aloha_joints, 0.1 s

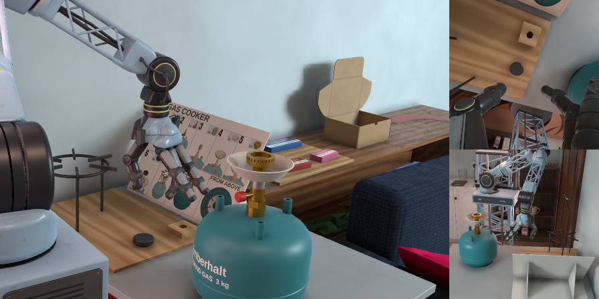R joints -82 56 -64 108 61 58 58, 561 385 903, 0 0 -100, 39 -92 1, 70, tips 0 -48 176, 30 123 158, 0 46 178, -30 125 157. Torso joints 501. Camera -215 -838 1454, 60 74 -30, 79 -61 7
[-1.435, 0.976, -1.112, 1.891, 1.056, 1.013, 1.007, 0.46, 0.000, -0.048, 0.176, 0.030, 0.123, 0.158, 0.000, 0.046, 0.178, -0.030, 0.125, 0.157, 0.501]

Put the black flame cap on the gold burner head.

[-1.386, 1.011, -0.983, 1.871, 1.096, 0.919, 0.690, 0.46, 0.000, -0.048, 0.176, 0.030, 0.125, 0.156, 0.000, 0.047, 0.178, -0.030, 0.124, 0.157, 0.501]
